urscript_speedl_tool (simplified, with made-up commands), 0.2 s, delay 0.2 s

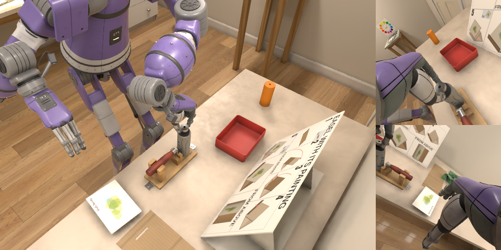R -305 595 506, 0 100 0, 72 0 -69, 96, tips 15 -12 123, 21 106 124, 4 106 125, -13 107 122. L 2 656 598, 1 100 0, -72 1 -70, 11, tips 13 -29 124, 15 -64 126, 6 -45 63, -10 -43 56. Base. Camera 803, 1 74 68, 100 -2 0

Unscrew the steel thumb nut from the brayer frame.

right: speedl(in_tool([0.000, 0.000, 0.000, 0.00, 0.00, 0.00]), a=5)
right: rq_move(0)
right: set_thumb([0.000, 0.000, 0.000])
right: set_index([0.000, 0.000, 0.000])
right: set_middle([0.000, 0.000, 0.000])
right: set_ring([0.000, 0.000, 0.000])
left: speedl(in_tool([0.001, 0.000, 0.002, 0.01, 0.00, 0.91]), a=5)
left: rq_move(212)
left: set_thumb([0.001, 0.021, 0.000])
left: set_index([0.000, -0.021, 0.000])
left: set_middle([0.000, 0.000, 0.000])
left: set_ring([0.000, 0.004, 0.005])
set_base([0.000, 0.000, 0.00])
